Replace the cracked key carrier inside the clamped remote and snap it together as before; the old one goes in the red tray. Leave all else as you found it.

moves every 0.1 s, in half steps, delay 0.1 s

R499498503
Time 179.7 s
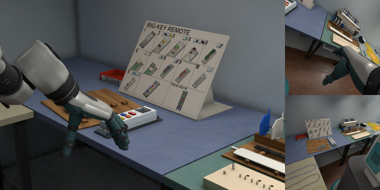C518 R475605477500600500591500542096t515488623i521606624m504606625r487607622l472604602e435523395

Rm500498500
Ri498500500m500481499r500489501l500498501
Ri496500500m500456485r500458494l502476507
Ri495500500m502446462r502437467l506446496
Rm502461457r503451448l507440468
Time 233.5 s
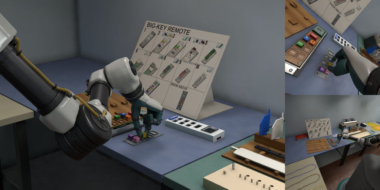C518 R501638576494600495576507565002t515534624i516559626m507543571r490541563l479539557e468598483

R499504498498498501500
R497506499
R497504499
hold
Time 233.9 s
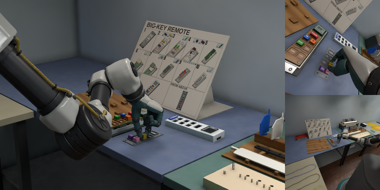C518 R501640576493600494575509566002t515534624i516559626m507543571r490541563l479539557e468599484

R499498498
hold
hold
hold
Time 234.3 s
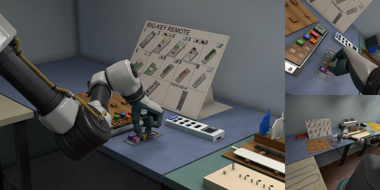C518 R501640576494600494575509566002t515534624i516559626m507543571r490541563l479539557e468599483

R497496499t501503499i500498499
Rt500501500i500499500
R498494501t500499500i500501500
Rt500496500i500503500
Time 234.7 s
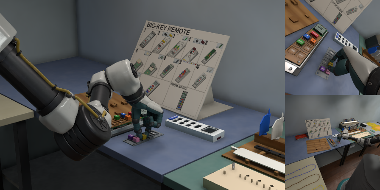C518 R501640576494600494575509566003t515533624i516559626m507543571r490541563l479539557e468599483

hold
R499494498
R499490498t500501500
R497482499t500501500i499502500
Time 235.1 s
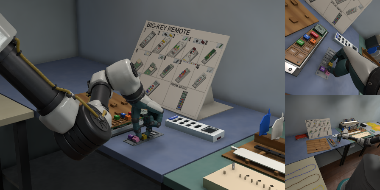C518 R501639576494600494575509566007t515530624i516562626m507543571r490541563l479539557e468598483

R497470502m500500502r500500502l500500501
R491460508501500497500t500501500i500499500l500500502
R476460523504502495500i500499500m500500502
R456468541509502491500m499500502r500500502
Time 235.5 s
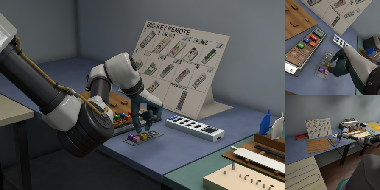C518 R500634578495600495575507566006t515532624i515562626m507543573r490541564l478539558e469598485

R436472561511504487500l500500501
R423472575513506486500r500499501
R422478578510504490500
R431488569505502493500
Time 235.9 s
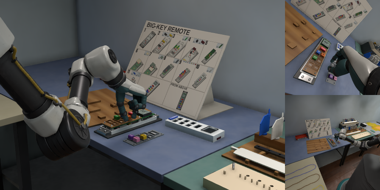C518 R487629591503600503577496563005t515532624i515562626m506543574r490540566l478539559e450607499

R449500549
R467506532
R483506514
hold
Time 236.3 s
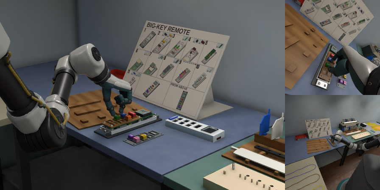C518 R480630599504600503577495563005t515532624i515562626m506543574r490540566l478539559e440608507

hold
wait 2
R499502498
R497508499
R496512497
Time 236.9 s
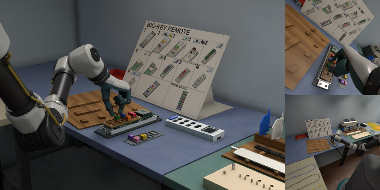C518 R480631599504600503577495563005t515532624i515562626m506543574r490540566l478539559e440608507

R496512497t500505500i501494500
R499508498
R499504498t500505500i501494500
R499500498t500501500i500497499
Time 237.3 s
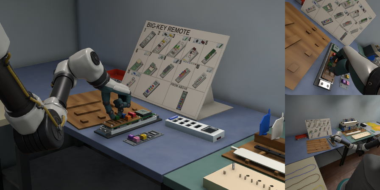C518 R480633599504600503577495563002t515534625i516559626m506543574r490540566l478539559e439608507

Rt500501499m500500499r500500499l501500499
R499498498
hold
hold
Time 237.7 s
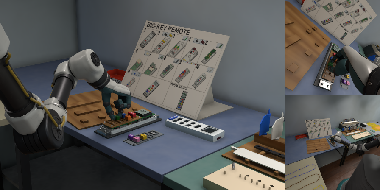C518 R480634599504600503577495563002t515534624i516559626m506543573r490540565l479539558e439608506

hold
R497490499t501503500m500500498r500501499l500500499
R498484497i501497499r500501498
R503480494499498503500t501503499l500500499
R510482485497498504500m500500499l500500499
R526486472495498507500t500503499i500497499m500500499
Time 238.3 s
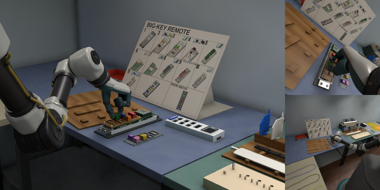C518 R480632598503600503577496564002t515534625i516558626m506543572r490541563l479539557e441608506

R540494457490500510500
R556502441489500513500
R563510433491500512500
R558516436495498507500
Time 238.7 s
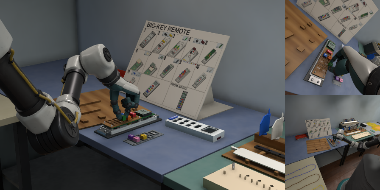C518 R489632589496600497577505564002t515533624i516558626m506544571r490541563l479539557e455604498

R546520447
R527524467
R514524483
R503518494
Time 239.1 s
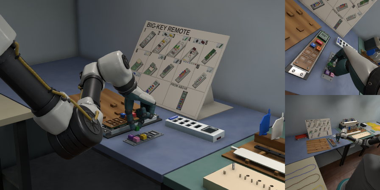C518 R497636580494600495576508565002t515533624i516558626m506544571r490541563l479539557e463602489

hold
hold
hold
hold
R500498500497498499500
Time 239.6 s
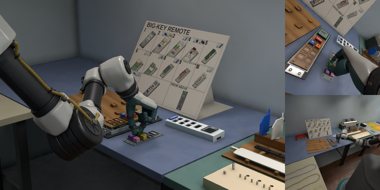C518 R497638580494600495576507565002t515533624i516558626m506544571r490541563l479539557e463602488

hold
R499500503497498499500
R498500501500498500500
R498504501
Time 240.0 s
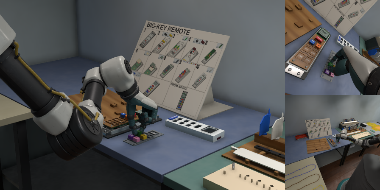C518 R498639580494600494575508566002t515533624i516558626m506544571r490541563l479539557e463602489

R499506498
hold
hold
R497498499
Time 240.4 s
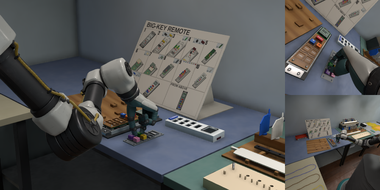C518 R498640580494600494575508566002t515533624i516558626m506544571r490541563l479539557e463602489

hold
hold
hold
Rt500502500i500499500
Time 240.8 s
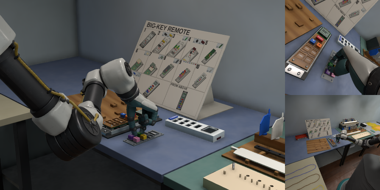C518 R498640580494600494575508566002t515533625i516558626m506544571r490541563l479539557e462602489

R499496498t500501500i500499500
Rt500498500i500502500
R500494500t500497500i500503500
R498494501
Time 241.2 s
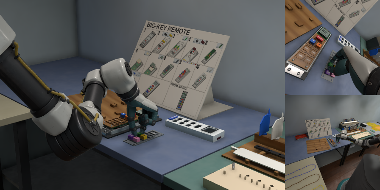C518 R498640580494600494575508566005t515531625i516559626m506544571r490541563l479539557e463602489

R498492501t500498500
R497490499t500500499
R497484499i499502500m500500501
R497472499t500501500m500500502r500500502l500500501
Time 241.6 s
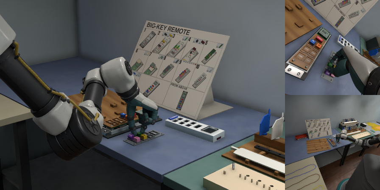C518 R498639580494600494575508566007t515530624i516561626m506544571r490541563l479539557e463602489

R497462502m500500502l500500502
R491458512506502494500m500500502
R484462525510504490500t500501500i500499500r500500501
R473468545513504486500t500501500i500499500l500500501
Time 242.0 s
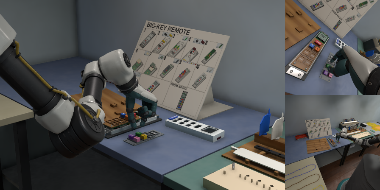C518 R497632583497600497576504565007t515531624i515562626m506544574r491541565l479539559e462602491

R465472561513504486500
R464480566
R467490560504502495500
R477500545
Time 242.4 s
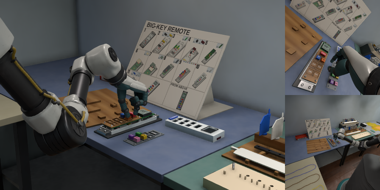C518 R491629595504600503577495564006t515532624i515561626m506544574r491541565l478539559e451605503

R484506529
R491504512
R495502503
hold
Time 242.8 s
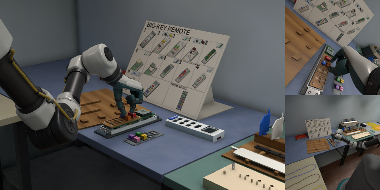C518 R489630599504600503577495563006t515532624i515561626m506544574r491541565l478539559e447605507

hold
hold
R499502498
R499508498
R496512497
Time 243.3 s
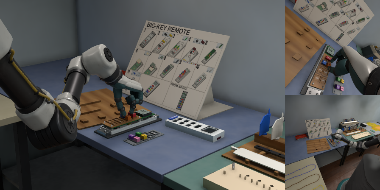C518 R489631599504600503577495563006t515532624i515561626m506544574r491541565l478539559e447605507

R497510499t500505500i501494500
R497508499
R499504498t500505500i501493500
Rt500501499i500497499
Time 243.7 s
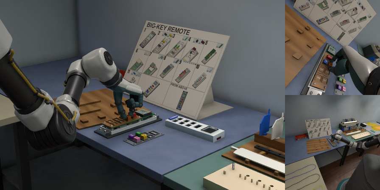C518 R489633599504600503577495563002t515534625i516559627m506544574r491541565l478539559e446606506

Rm500500499l501500499
Rr500500499
Ri500498499
hold
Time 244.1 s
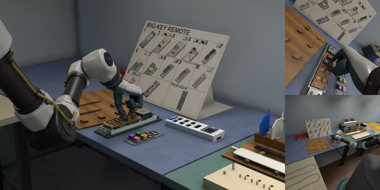C518 R489634599504600503577495563003t515533624i516558626m506544573r491541565l479539559e446606506

hold
R499490498t501503500i501497499m500500499r499500499l500500499
R499484498m500500498
R503480494498498501500t501504499r500500498l500500499
R509482488496498505500i500497499m500500498l500500499
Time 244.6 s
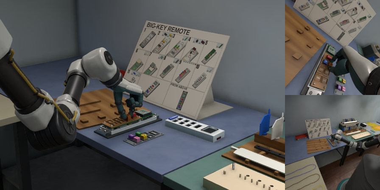C518 R489632599504600503577495564003t515533625i516558626m506544572r490541564l479539558e447605506

R525488475491498509500
R538496461487498514500
R554506445489498513500
R561512434493500508500
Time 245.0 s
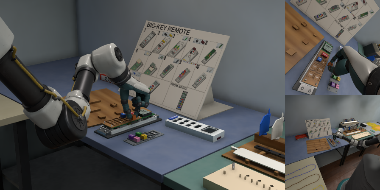C518 R496632592496600496576506565002t515534624i516558626m506544571r490541563l479539557e457602502

R560514435497500504500
R548514446
R529518466
R514522481
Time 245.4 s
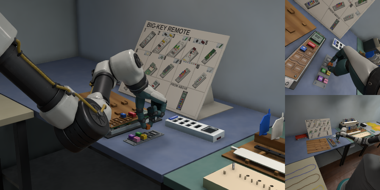C518 R506636581494600495576508565002t515534624i516558626m506544571r490541563l479539557e468598491

R504516491
R501506497
hold
hold
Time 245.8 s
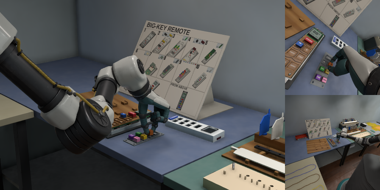C518 R507638581494600495576508565002t515534624i516558626m506544571r490541563l479539557e468598489

hold
R499498498498498501500
R502498499498496501500
R503500501498496501500
R500500500
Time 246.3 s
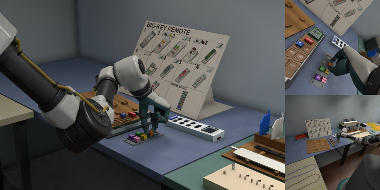C518 R507639581494600494575509566002t515534624i516558626m506544571r490541563l479539557e468598490

R497504499500498500500
R497506499
hold
R499500498
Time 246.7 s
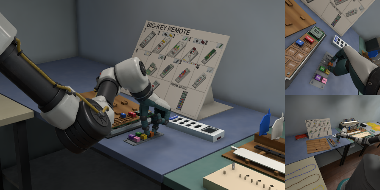C518 R507640581494600494574509567002t515533624i516558626m506544571r490541563l479539557e467598490

hold
hold
hold
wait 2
R497498499
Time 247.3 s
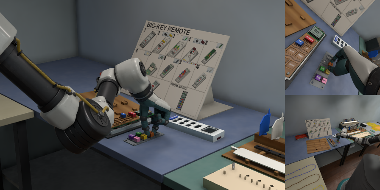C518 R507640581494600494574509567002t516533624i516558626m506544571r490541563l479539557e468598490

hold
Rt499502499i500498499
Rt500501500i500499500
R497496499t500499500i500501500
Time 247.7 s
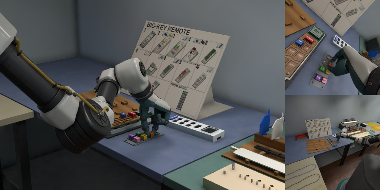C518 R507640581494600494574509567003t515533624i516558625m506544571r490541563l479539557e467598490

Rt500497500i499503500
R500494500
R500494500i500503500
R500492500
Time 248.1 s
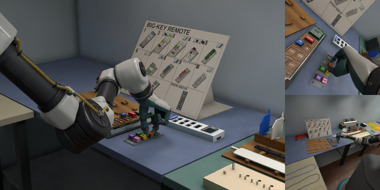C518 R507640581494600494574509567006t515530624i516560625m506544571r490541563l479539557e468598490

R497488499t501501500i500503500
R497482499
R496470500t500501500m500500502r500500502l500500501
R491460505501500497500i500499500m500500504r500500503l500500503
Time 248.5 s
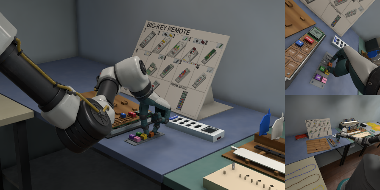C518 R507638581494600494574509567007t516531624i516563625m506544571r490541563l479539557e468597490

R475460521504502495500t500501500m500500502l500500502
R453468540509504491500t499500500i499500500m500500502
R433472560511506487500t500502500i500499500m500499500
R420472574513506486500t500501500m500500501
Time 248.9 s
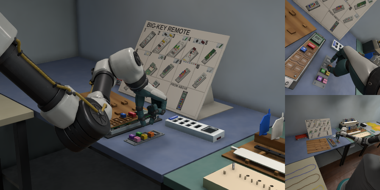C518 R502632586498600497575503566006t515531624i515562625m506544574r490541566l478539559e461601496

R420478574510504490500
R430488567506502494500
R448500550
R465506531
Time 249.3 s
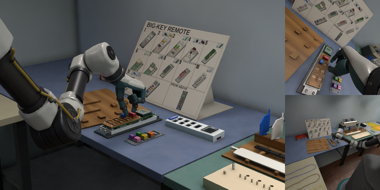C518 R488629600504600503577495564005t515532624i516561625m506544574r490541566l478539559e445605510

R484506512
R495500503
hold
hold
